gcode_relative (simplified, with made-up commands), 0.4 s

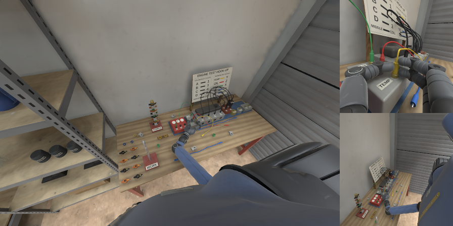R 704 -513 87, 58 -82 5, -82 -57 7, 7, tips 0 -16 159, 15 12 160, -15 14 161. Base. Camera 127 -30 1011, 62 -21 -75, -33 -94 0

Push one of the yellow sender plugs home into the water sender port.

G91 G1 X-0.4 Y-0.5 Z0.0 A0.0 B0.0 C0.0 S25.0
M100 (thumb) 0.0 -6.2 0.0
M100 (index) 0.0 9.5 -0.1
M100 (middle) 0.0 8.3 -0.3
